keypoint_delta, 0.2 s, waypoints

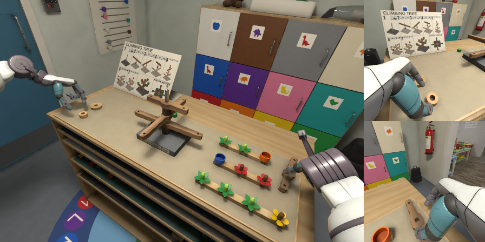R 452 496 416, -6 85 52, 99 0 12, 40, tips 21 16 153, 22 100 155, 9 54 93. L -484 498 771, 43 85 -31, -58 0 -81, 31, tips 22 -23 153, 22 -93 155, 9 -54 93. Base. Camera 572, 4 59 80, 100 -7 0

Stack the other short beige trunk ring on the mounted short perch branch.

R500500500496500499505500500t500500500i500500500m500500500 L500499500497501497503501504t500500500i500500500m500500500 B500500500
